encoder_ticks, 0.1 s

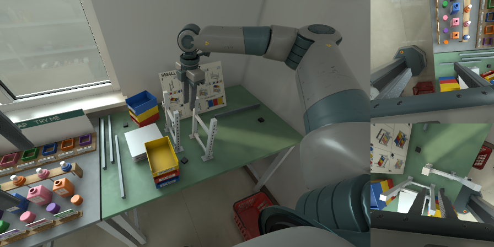R joints 101 48 -98 100 -83 89 -45, 615 -289 280, 0 0 -100, -99 -12 0, 36. L joints 114 47 -86 130 -63 96 -6, 422 201 408, 0 0 -100, 100 -1 0, 128. Torso joints 753. Base. Head -26 45. Camera 129 -36 701, 64 -31 -71, -44 -90 0
3199,2589,930,3188,1106,3059,1541,36,3343,2582,1074,3523,1326,3140,1985,128,753,0,0,2048,1755,2556

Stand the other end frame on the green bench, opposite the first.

3208,2570,932,3167,1118,3066,1686,36,3343,2582,1074,3523,1326,3140,1985,128,753,0,0,2048,1755,2556
